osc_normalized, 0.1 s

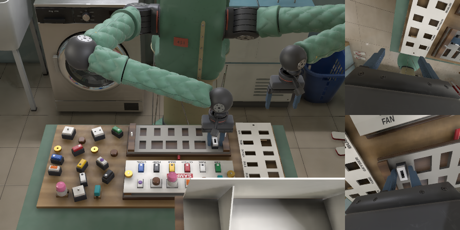R 671 111 48, 0 0 -100, 7 -100 0, 32. L 592 343 181, 0 0 -100, 7 -100 0, 90. Base. Camera 1801 -3 1232, -73 -3 -68, -6 100 2

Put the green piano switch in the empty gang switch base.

[0.000, 0.002, 0.026, 0.000, 0.000, 0.000, 0.31, 0.000, 0.000, 0.000, 0.000, 0.000, 0.000, -0.64, 0.000, 0.000, 0.000]
